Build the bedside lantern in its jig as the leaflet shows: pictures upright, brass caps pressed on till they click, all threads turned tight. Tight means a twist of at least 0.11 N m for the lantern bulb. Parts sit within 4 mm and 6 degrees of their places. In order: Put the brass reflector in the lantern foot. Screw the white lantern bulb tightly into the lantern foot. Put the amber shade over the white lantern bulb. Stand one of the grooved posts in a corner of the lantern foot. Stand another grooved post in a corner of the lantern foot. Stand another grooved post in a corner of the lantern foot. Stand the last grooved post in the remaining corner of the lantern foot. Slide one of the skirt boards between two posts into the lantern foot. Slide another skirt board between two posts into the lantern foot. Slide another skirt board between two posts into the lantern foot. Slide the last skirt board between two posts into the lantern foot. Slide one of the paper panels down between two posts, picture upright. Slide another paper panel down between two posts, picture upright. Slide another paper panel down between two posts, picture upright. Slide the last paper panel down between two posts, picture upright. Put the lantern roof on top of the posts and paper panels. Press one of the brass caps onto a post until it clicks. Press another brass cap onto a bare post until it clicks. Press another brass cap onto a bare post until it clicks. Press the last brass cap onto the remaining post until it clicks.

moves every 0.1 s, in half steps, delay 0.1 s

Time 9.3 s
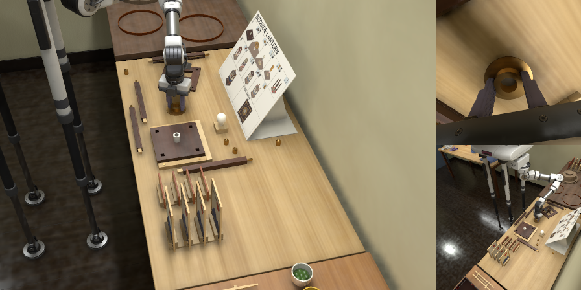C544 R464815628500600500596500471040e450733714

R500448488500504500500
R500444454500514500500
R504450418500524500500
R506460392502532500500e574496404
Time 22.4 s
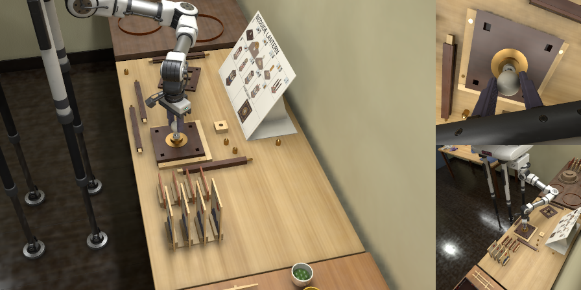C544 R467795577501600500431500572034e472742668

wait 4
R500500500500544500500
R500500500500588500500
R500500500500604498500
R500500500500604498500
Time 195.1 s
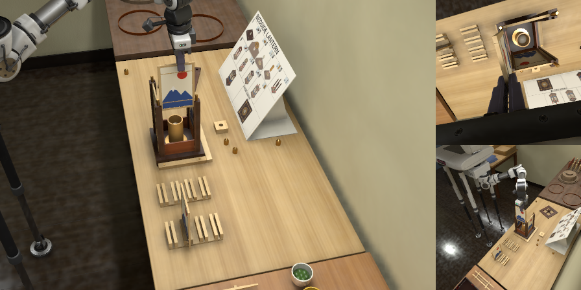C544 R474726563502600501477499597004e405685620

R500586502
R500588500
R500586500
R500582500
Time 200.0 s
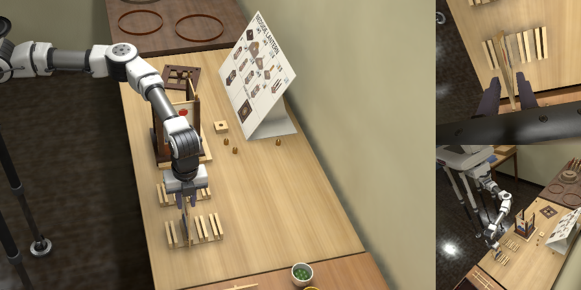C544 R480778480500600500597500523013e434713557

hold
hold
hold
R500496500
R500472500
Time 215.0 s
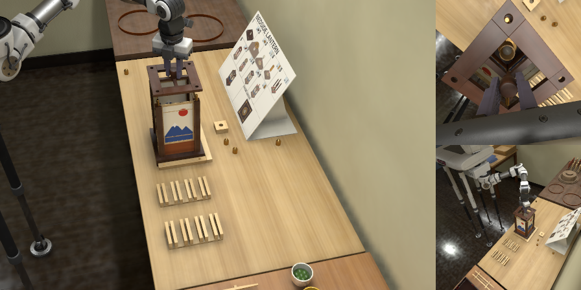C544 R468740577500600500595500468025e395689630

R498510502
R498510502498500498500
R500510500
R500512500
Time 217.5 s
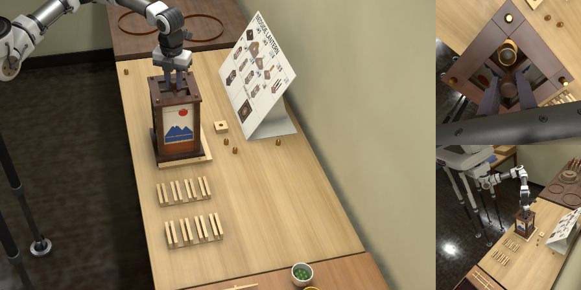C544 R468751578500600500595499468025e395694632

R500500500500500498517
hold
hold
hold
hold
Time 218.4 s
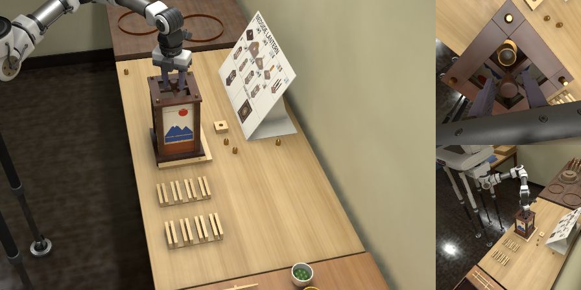C544 R468751578501600500595499468042e394693632

R484436526500492500500
R468440560500484500496
R454450586500478500500
R446462600500476500500
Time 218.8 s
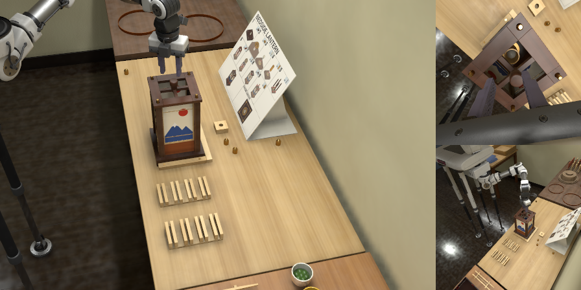C544 R463738586502600500597498476042e384687636

R442474606500474502500
R440484608500472502500
R440498608500472500500
R440514608500472500500
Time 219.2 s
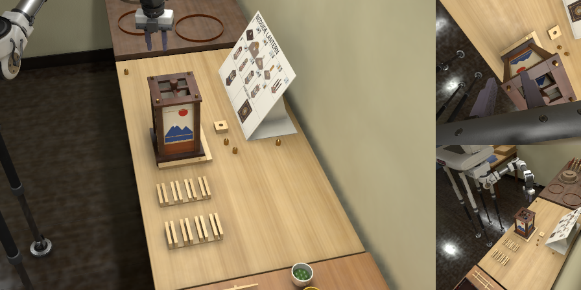C544 R450733609502600500600498496038e364687643

R444534604500472502500
R448552598500472502500
R452568592500472500500
R454578584500474500500
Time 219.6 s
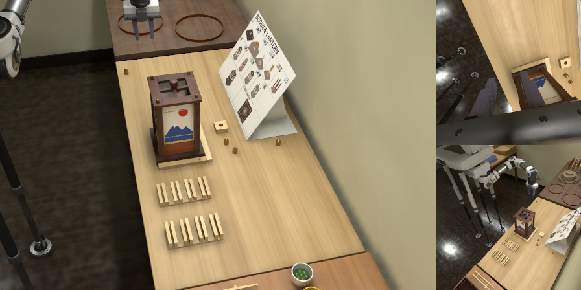C544 R438742631502600500599499517038e347693647

R456584580500474502500
R458588578502474500500
R460588578502474500500
R458588578500474500500
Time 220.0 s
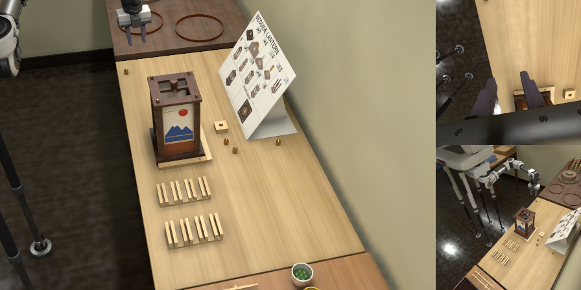C544 R429760648501600500593499536038e336703649

R458588578500472500500
R458588578500472500500
R458586578500474500500
R458586578502474500500
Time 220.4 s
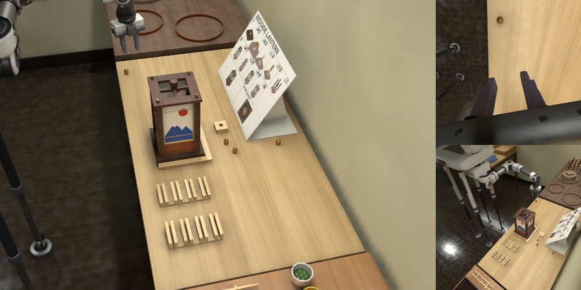C544 R419780665501600500584500554038e330712649

R462584574502476500500
R466582564500478500500
R478570542500486500500
R490556520502494500500
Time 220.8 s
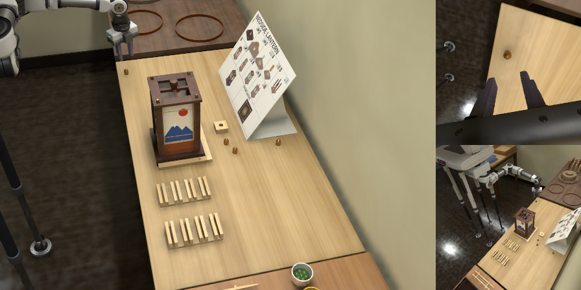C544 R411798680500600500574500568038e328721648

R498534506502498498500
R500514502
hold
hold
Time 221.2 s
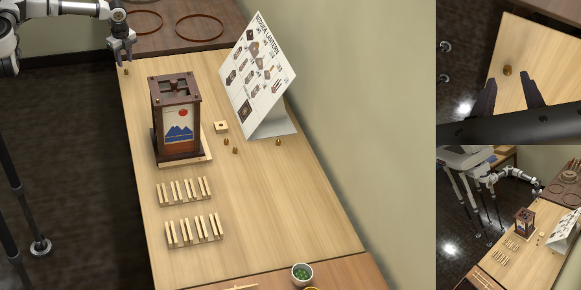C544 R410804681501600501572499569038e328724648

R500524498500500502500
R500548496
R500556496498500502500
R500548500498500500472
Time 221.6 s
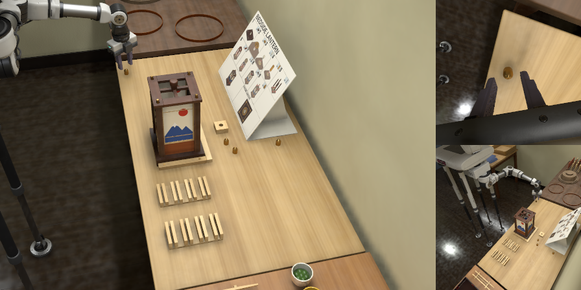C544 R410811680500600500573500569038e330727648

R500530500500500500500
hold
R500500500
hold
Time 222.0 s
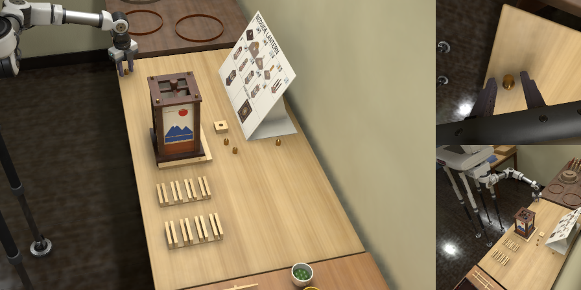C544 R410816680500600500573500569028e331729648

hold
hold
hold
R500494500
R500470498500500500504
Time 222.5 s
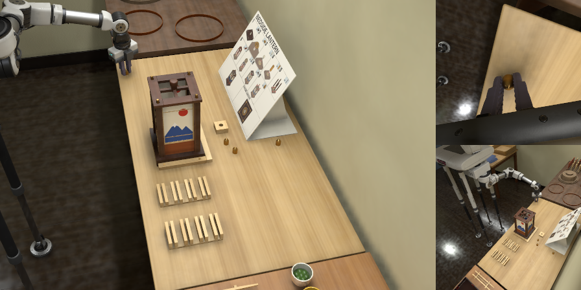C544 R410816680500600500573500569017e330729648

R504444490
R514430462
R526428434
R536428414e506466504
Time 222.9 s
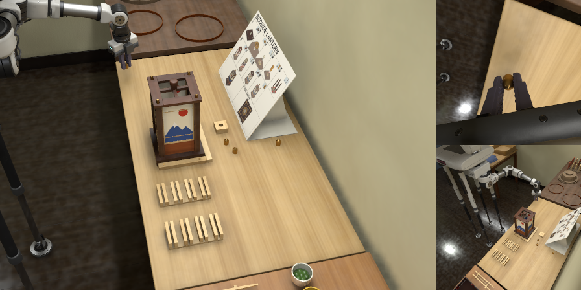C544 R414802673500600500572500569017e329721649

R540430406e516474504
R540430402e520468504
R540430402
R540434402
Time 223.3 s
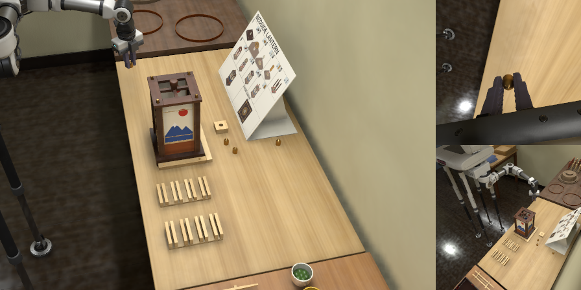C544 R422786652500600500572500569017e333714649

R540432404
R540432404
R542430404
R540432404
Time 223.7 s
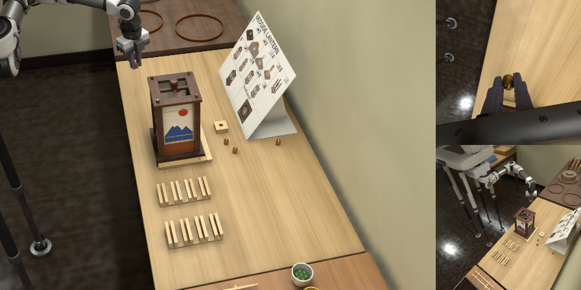C544 R431771632500600501572500569017e343706650

R540432404
R540432404e570468490
R540432404e574468486
R540432404
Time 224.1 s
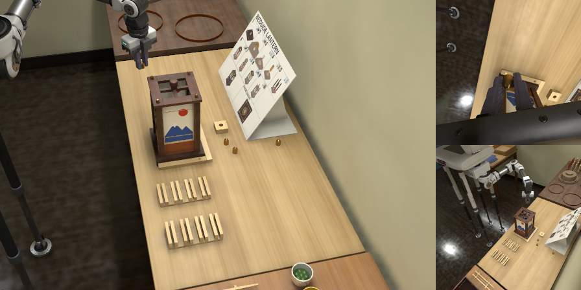C544 R440756611500600500572500569017e357698648

R540432404
R538440408
R534454418
R522488448
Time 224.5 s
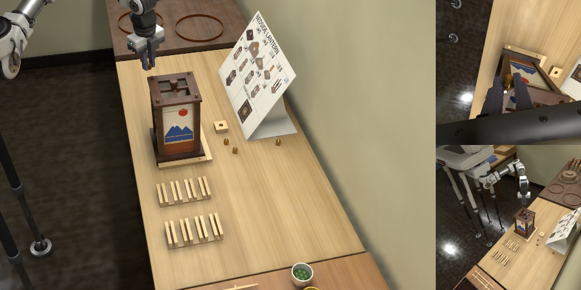C544 R448744591500600501572500569017e373690642

R510518478498502500500
R502522496
hold
hold
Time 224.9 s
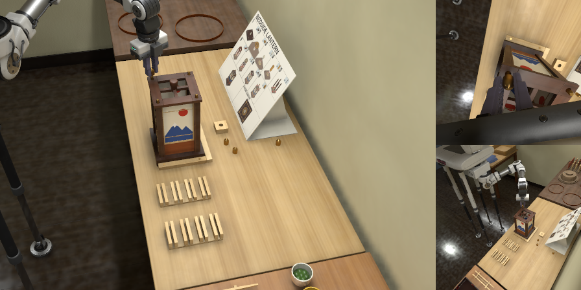C544 R450746589500600500573500569017e376691641

R500500500
hold
R500504500
R498510502500498500500
R498512502
R500510502
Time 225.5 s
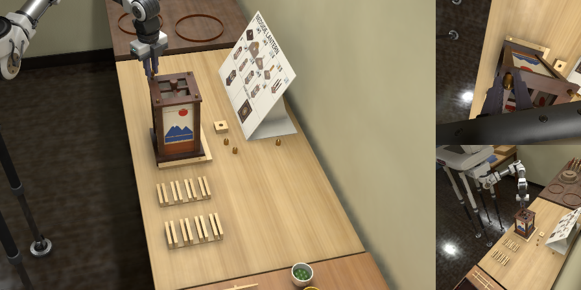C544 R449748589500600500572500569017e376692641

R500510500
R500512500
R500512500
R500510500
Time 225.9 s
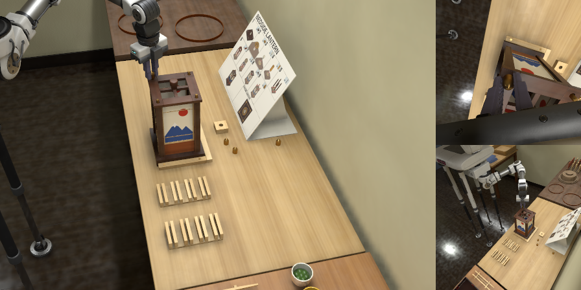C544 R449750589500600500572500569017e376693642

R500508500
R500510500
R500514500
R500500500
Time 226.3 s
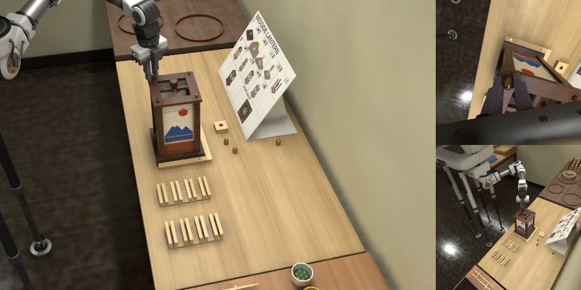C544 R449751589500600500572500569017e376693642

hold
hold
hold
hold
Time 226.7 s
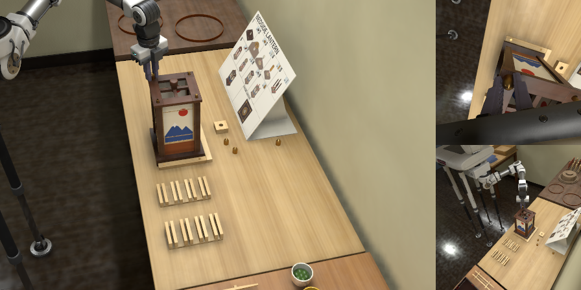C544 R449751589500600500572500569017e376693642

hold
R500500500500500500517
hold
hold
hold
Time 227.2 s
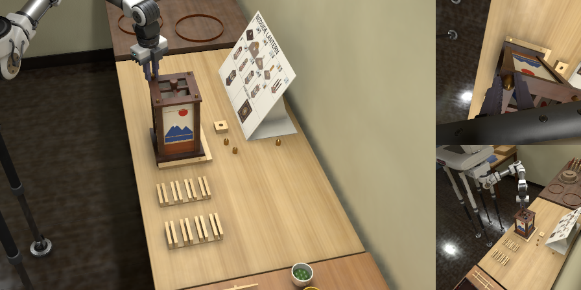C544 R449751589500600500572500569033e376693642

hold
hold
R500498500
R500476500
R500452496
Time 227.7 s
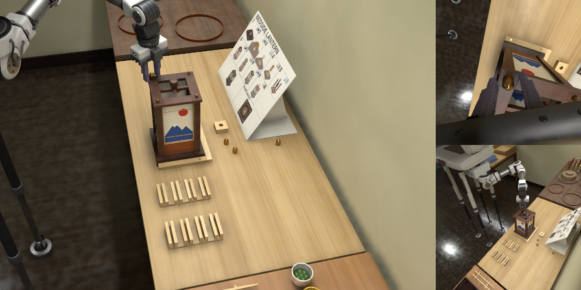C544 R449749589500600500572500569034e376692641

R504436476500506500500
R510432454500510500504
R512442450502510500500
R510458458500508500500
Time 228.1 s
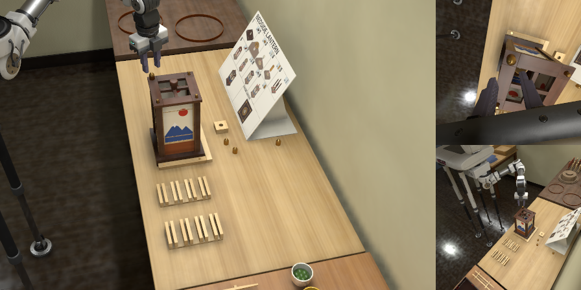C544 R451735581500600500576499565034e380685637

R504478476
hold
hold
hold
R500500500
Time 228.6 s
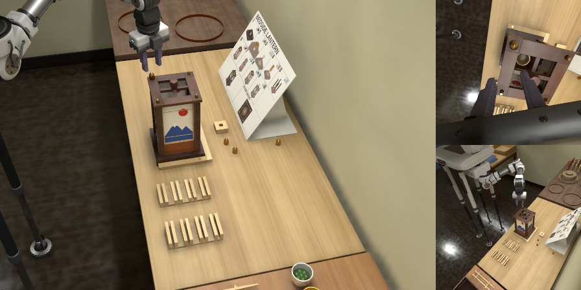C544 R452733578500600500577500564038e382684636

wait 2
B502501500
B508505500
B518512500
B528519500
B537524500
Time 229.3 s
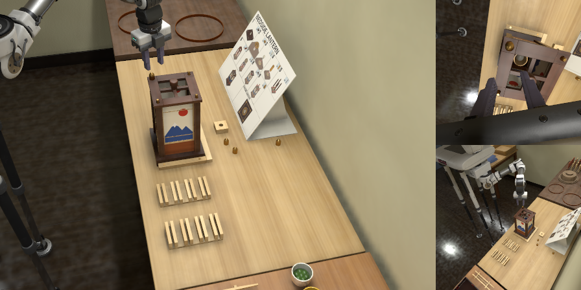C544 R456732582500600500577500564038e388684642

B544529501
B550533501
B553535500
B554535500
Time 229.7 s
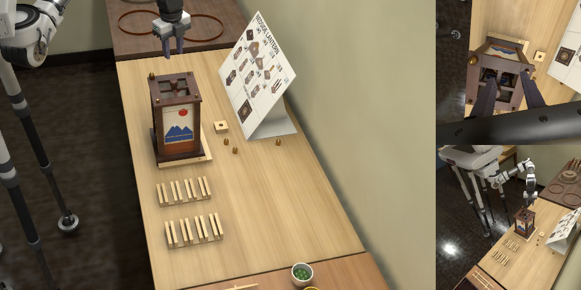C544 R472733600500600500577500564038e405684660

B554535500
B552534501
B547531501
B541527500
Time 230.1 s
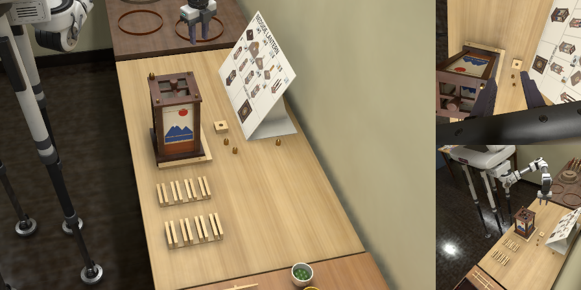C544 R491733620500600500577500564038e423684680

B534522500
B525516500
B515510500
hold
